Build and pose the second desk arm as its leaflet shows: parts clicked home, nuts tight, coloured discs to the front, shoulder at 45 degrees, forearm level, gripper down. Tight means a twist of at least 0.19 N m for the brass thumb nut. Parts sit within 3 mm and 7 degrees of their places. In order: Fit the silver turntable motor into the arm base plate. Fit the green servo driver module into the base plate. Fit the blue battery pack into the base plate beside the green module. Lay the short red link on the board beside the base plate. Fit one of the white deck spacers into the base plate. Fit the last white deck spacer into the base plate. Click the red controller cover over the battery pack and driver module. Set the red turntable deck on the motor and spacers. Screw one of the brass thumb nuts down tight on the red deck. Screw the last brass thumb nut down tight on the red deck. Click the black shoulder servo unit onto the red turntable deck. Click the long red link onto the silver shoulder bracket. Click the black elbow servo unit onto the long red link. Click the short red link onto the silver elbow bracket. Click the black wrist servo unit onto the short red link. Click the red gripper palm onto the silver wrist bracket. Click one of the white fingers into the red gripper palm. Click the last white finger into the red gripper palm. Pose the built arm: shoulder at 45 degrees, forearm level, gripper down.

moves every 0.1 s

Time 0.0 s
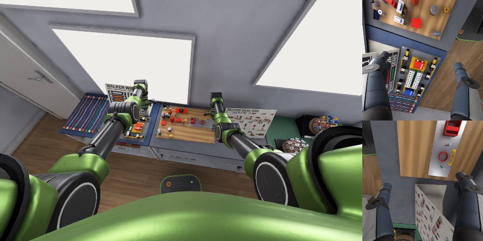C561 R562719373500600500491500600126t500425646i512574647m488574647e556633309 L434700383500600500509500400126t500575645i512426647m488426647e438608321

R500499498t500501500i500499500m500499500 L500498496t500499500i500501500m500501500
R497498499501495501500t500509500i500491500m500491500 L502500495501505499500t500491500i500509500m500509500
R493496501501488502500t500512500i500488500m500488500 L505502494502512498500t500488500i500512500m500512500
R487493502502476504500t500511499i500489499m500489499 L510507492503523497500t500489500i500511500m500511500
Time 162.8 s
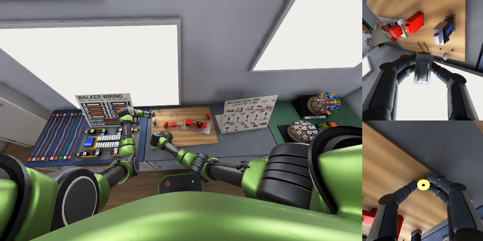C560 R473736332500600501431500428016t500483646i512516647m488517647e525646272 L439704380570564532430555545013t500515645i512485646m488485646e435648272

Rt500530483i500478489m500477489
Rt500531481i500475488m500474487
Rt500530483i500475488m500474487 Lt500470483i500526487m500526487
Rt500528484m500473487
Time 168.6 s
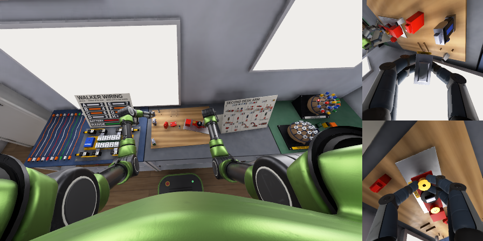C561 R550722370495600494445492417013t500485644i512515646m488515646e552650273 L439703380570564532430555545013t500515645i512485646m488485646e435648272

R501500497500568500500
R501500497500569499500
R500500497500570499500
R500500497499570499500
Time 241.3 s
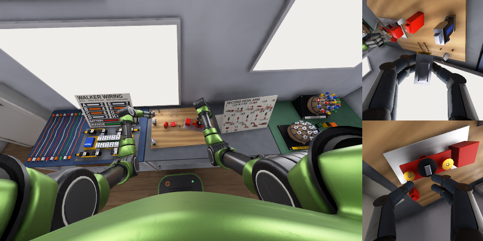C561 R542715376494597522411485542035t500473646i512525647m488525646e547646288 L439703380570564532430555545013t500515645i512486646m488485646e435648272

R455495527526544516500
R451497525525545517500
R449499521524545518500
R448501515521546520500
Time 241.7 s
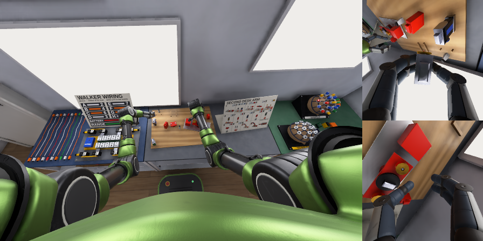C561 R527714385495586551446455571035t500473646i512525647m488525646e544645287 L439704380570564532430555545013t500515645i512486646m488485646e435648272

R447503509518547521500
R447503503515549522500
R446503498511550523500
R447503493507551524500
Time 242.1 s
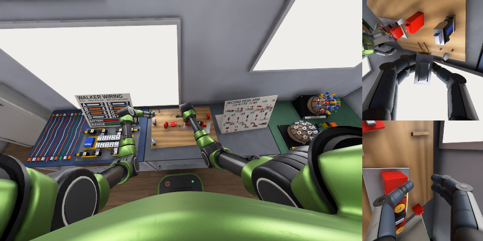C561 R509715387508576564501436577035t500473646i512525647m488525646e539645286 L439703380570564532430555545013t500515645i512486646m488485646e435648272

R448502490504551525500
R449501487500552526500
R449498485497552527500
R450497482494553527500
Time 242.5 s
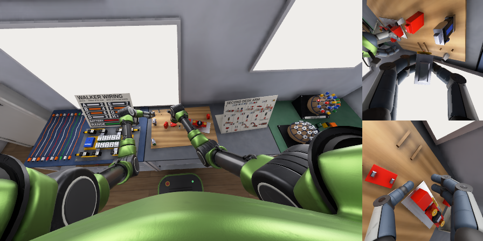C561 R493715383521580556559444558035t500473646i512525647m488525646e534643288 L439704380570564532430555545013t500515645i512486646m488485646e435648272

R451495481491553527500
R453494480488553528500
R455493481486553528500
R458493481484553528500
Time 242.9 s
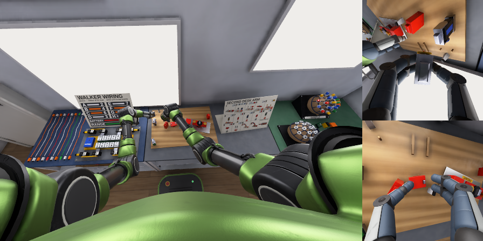C561 R478714377522593531595473516035t500473646i512525647m488525646e529641290 L439704380570564532430555545013t500515645i512486646m488485646e436648272

R461493482482553528500
R468494486482549526500
R477497490484541522500
R487502493488530515500
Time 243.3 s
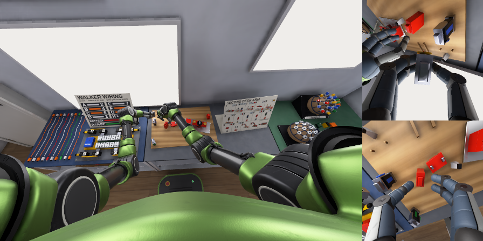C561 R468713372505600505595497468035t500473646i512525647m488525646e528640292 L439704380570564532430555545013t500515645i512486646m488485646e436648272

R494506496
R498507498497508504500
R500505499
hold
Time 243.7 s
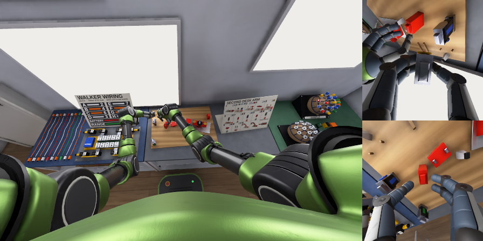C561 R466715371500600500591500458035t500473646i512525647m488525646e528639293 L439704380570564532430555545013t500515645i512486646m488485646e435648272

hold
hold
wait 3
R501505499
R501511499
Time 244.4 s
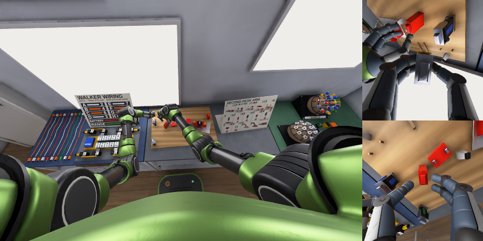C561 R466716371500600500591500458035t500473646i512525647m488525646e528639293 L439704380570564532430555545013t500515645i512486646m488485646e435648272

R501520499
R500527499500499500500
R500527499
R501523499
